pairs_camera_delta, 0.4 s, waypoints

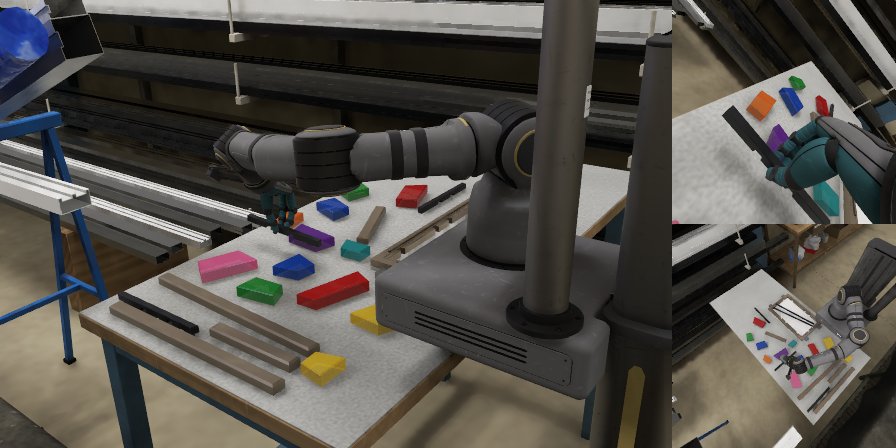R -110 3 1337, 4 92 39, 60 -34 73, 7, tips 13 28 105, 17 47 105, 4 47 106. Base. Camera 575, -4 -92 -39

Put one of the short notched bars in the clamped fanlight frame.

position x=+59 y=-14 z=-4 rotation rx=-1.5 ry=-28.1 rz=-12.0 grip=-7 thumb thumb_x=+1 thumb_y=+16 thumb_z=-5 index index_x=+0 index_y=-9 index_z=-4 middle middle_x=+0 middle_y=-7 middle_z=-3 | base forward=+0 left=+0 turn_left=+0.0
